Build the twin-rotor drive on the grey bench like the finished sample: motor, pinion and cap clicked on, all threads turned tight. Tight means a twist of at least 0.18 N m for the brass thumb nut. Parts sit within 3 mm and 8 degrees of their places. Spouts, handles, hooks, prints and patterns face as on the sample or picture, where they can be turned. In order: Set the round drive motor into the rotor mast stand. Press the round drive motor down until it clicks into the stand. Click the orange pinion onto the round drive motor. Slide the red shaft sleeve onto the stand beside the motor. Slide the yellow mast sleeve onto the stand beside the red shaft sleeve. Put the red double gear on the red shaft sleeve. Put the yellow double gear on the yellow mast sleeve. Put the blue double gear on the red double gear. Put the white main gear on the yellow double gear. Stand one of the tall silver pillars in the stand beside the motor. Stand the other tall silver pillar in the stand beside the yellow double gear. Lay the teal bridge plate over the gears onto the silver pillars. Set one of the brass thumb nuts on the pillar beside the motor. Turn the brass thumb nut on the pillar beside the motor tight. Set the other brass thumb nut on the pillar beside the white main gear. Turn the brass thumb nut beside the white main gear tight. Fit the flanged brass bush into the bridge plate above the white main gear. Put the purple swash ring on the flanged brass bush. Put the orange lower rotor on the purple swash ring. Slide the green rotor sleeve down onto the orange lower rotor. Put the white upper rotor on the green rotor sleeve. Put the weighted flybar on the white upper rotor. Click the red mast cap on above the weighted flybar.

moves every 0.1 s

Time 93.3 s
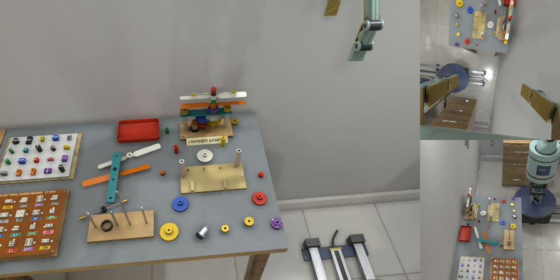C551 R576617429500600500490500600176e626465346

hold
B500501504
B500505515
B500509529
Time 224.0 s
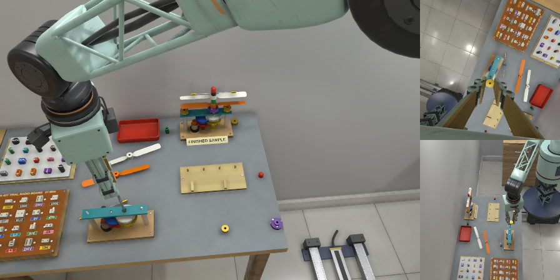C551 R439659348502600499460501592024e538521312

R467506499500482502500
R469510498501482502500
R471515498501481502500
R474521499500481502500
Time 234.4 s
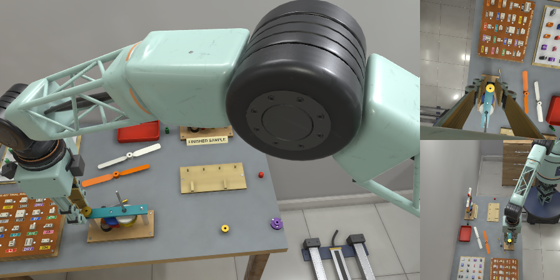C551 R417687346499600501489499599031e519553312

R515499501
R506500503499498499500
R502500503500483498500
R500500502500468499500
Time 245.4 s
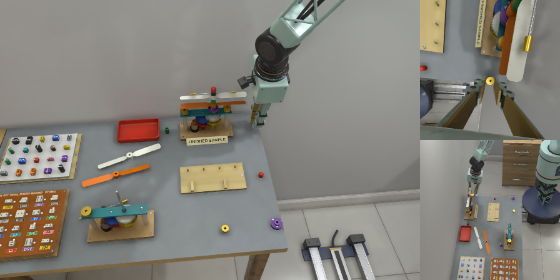C551 R536703439497599516489483598024e580525373

R503481458499499499500
R498481453499497499500
R492480452498494498500
R485481453497491498500
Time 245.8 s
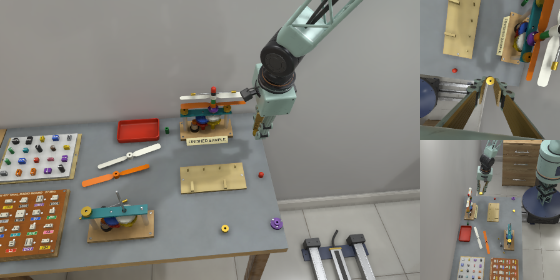C551 R534695419497599517483483597024e579512360

R479483456497489498500
R474484458497489499500
R468485460497489499500
R465486462498489500500
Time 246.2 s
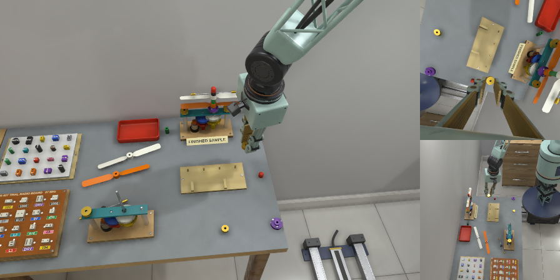C551 R523688401496599514467485593024e574505347

R461488465498489500500
R459488467498489500500
R457490469498489500500
R456490469498489501500
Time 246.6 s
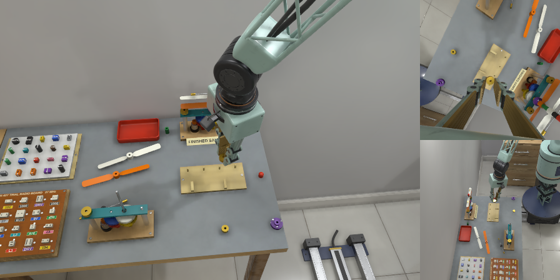C551 R506683387496599513452487587024e567504336

R456490470498489501500
R457490471499489501500
R456491471499489502500
R456491470499489502500
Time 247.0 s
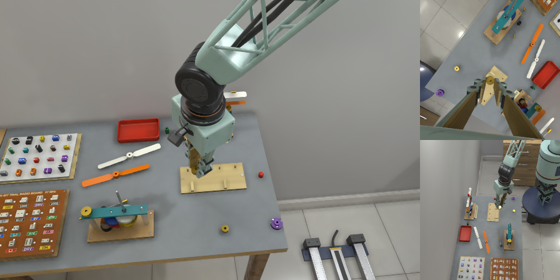C551 R487678374494599511438487578024e560505327

R456490470499489501500
R456490471499489501500
R456493471499489502500
R457496471499489502500
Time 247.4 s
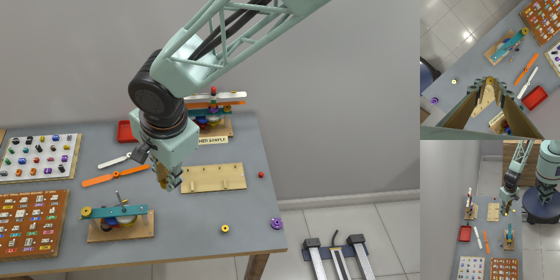C551 R468675360492599509426488567024e552507318

R462502475499490502500
R469508479499492502500
R479515486
R488519492
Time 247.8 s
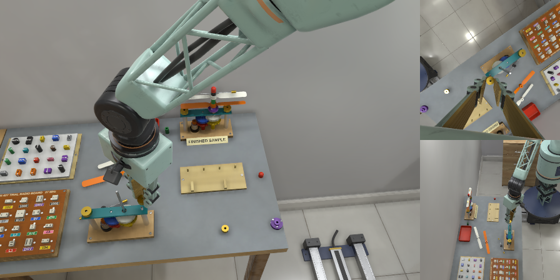C551 R457679352491599508421488560024e545513314

R494516497
R498509498
R500504499
hold
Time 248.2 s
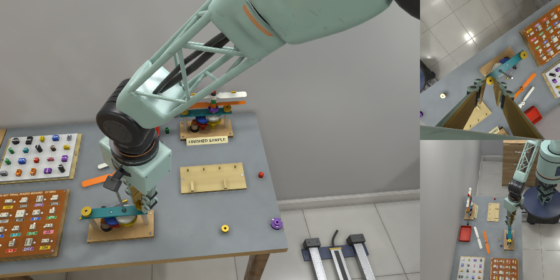C551 R456683351490599507421487560024e543516314

hold
R500504500
R500507500
R500507500
R501504500
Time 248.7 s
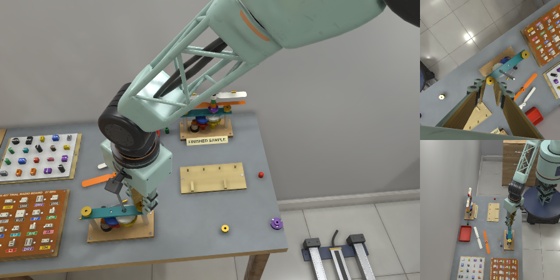C551 R456685351489599508421487560024e542517314

R500502500
hold
hold
R500502500500507499500
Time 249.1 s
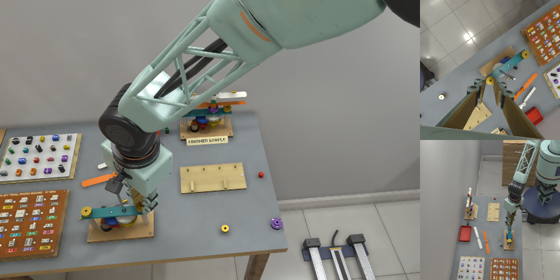C551 R456685351489599508421487560024e542517314

R500502499500515499500
R500502499500518500500
R500502499499518501500
R500502499499518500500
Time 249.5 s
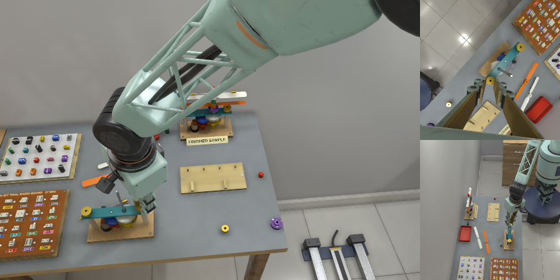C551 R456685351492599510438487577024e541518312

R500502499500518500500
R500502499500518501500
R500502499499518501500
R500502499500518501500
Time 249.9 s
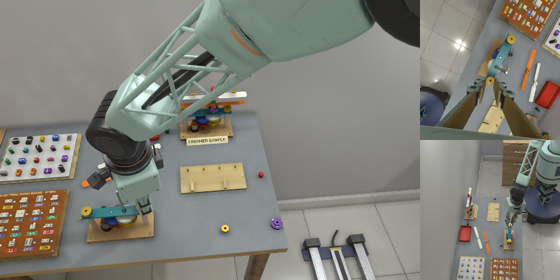C551 R456685350495599512461487591024e539519311

R500502499500518501500
R500502499499518501500
R500502499500516500510
R500502499500510500506
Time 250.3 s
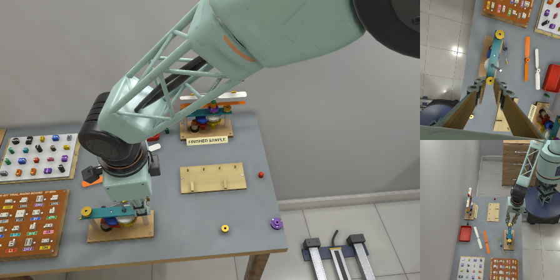C551 R456685350499599513486487598024e538520310

hold
R500502500
R499501500499500500500
R497501502493500500500
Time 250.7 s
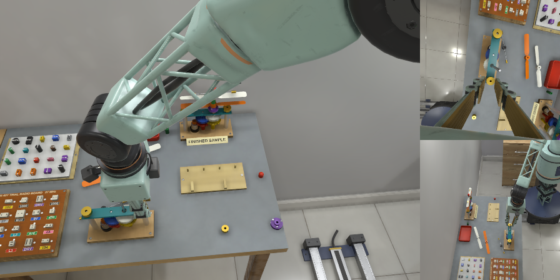C551 R456686350499599512489488599030e537521311

R495502502488500499500
R496502499490500499500
R500501495495500500500
R509500496
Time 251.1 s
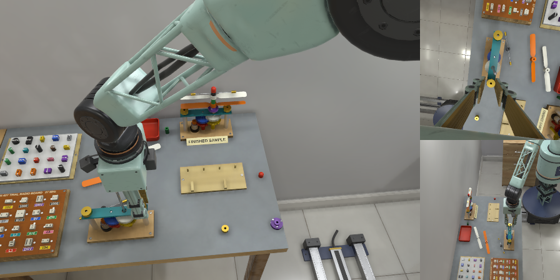C551 R454686350501600500489500599031e537524316

R516500500
R514499505
R502499509
R482500506
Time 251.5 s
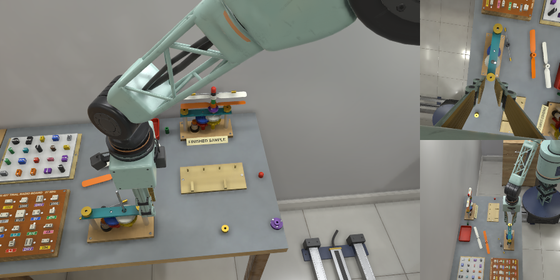C551 R458686351500600500489500599030e539522318

R468501499
R474501494
R494500491
R519500493
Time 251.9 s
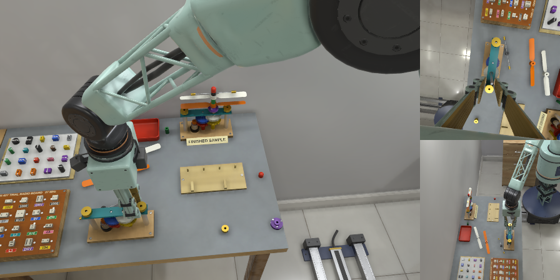C551 R450686349501600500489501599030e535528316

R532500500
R526499506
R506499509
R483499507
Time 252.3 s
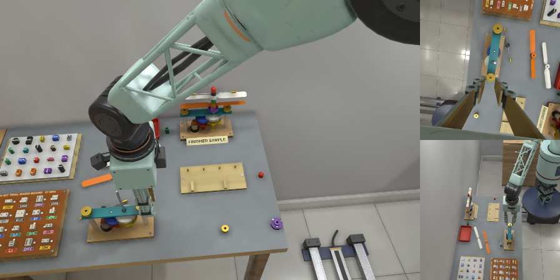C551 R458686352499600500489500599030e539522318

R468500500
R474500494
R494500491
R519500493
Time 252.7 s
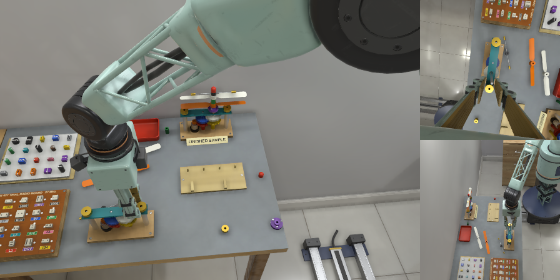C551 R450686349501600500489501599030e535528316

R532501500
R526500506
R506500509
R482500506
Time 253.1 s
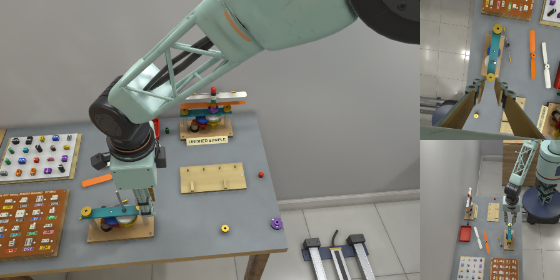C551 R458686351499600500489500599030e539522318

R468500500
R474500494
R494500491
R518500493
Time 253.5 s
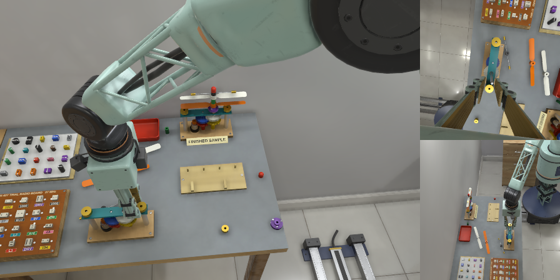C551 R450686349501600500489500599030e535528316

R532501500
R526500506
R507500509
R482500507
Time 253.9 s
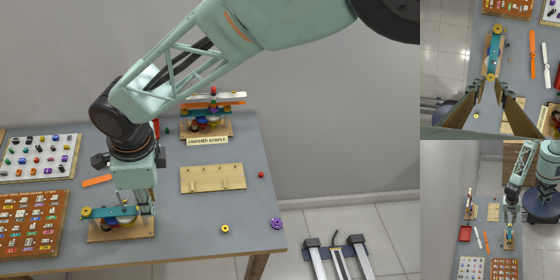C551 R458686351499600500489500599030e539522318

R468500500
R474501494
R494501491
R518500493
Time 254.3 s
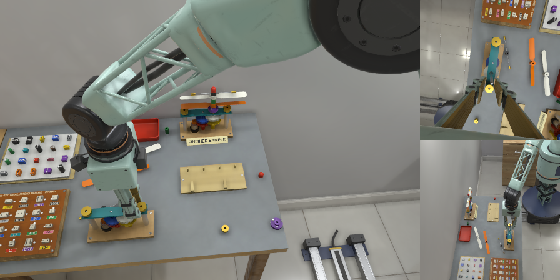C551 R450687349501600500489501599030e534528316

R532500500
R527499506
R507499509
R482500507
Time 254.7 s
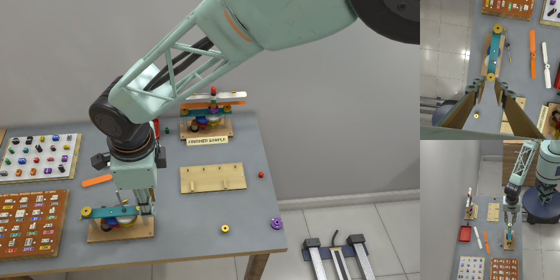C551 R458686351499600500489500599030e539522318

R468501500
R474501494
R494500491
R518500493
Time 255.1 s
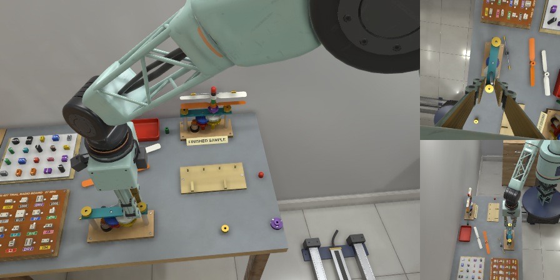C551 R450687349501600500489501599030e535528316

R532500500
R526500506
R506500509
R482501507
